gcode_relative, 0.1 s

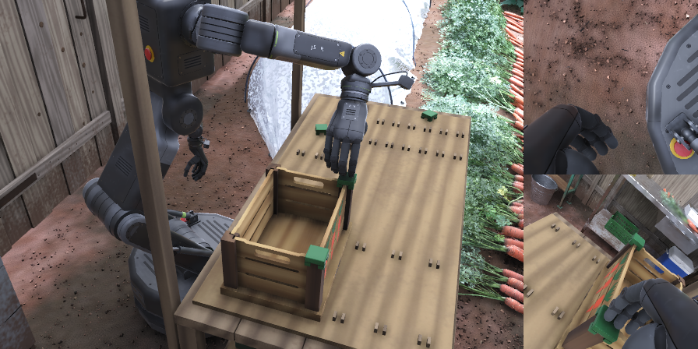R 4 -735 1044, -1 -2 -100, -85 -52 2, 45, tips 15 17 124, 22 77 125, 4 76 124, -12 77 121, -28 78 109. L 170 251 411, -65 5 -76, -76 8 65, 42, tips 15 -18 125, 21 -75 125, 4 -75 125, -12 -76 122, -27 -78 109. Base. Camera -741 -1327 1672, 52 63 -57, 77 -64 -1

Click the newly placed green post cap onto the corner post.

T1 G91 G1 X0.0 Y0.0 Z0.0 A0.0 B0.0 C0.0 S44.3
T2 G91 G1 X0.0 Y0.0 Z0.0 A0.0 B0.0 C0.0 S41.5
